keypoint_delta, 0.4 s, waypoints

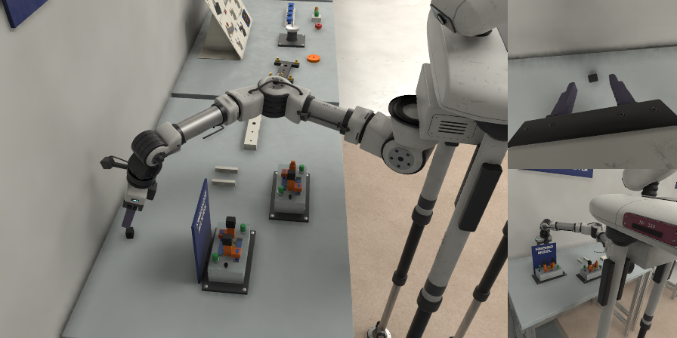R -317 868 854, -37 93 -1, -5 -1 100, 60. Base. Camera 952, 0 64 76, 100 0 0

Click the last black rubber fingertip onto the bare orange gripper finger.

R493524496501500500500500500 B500500500
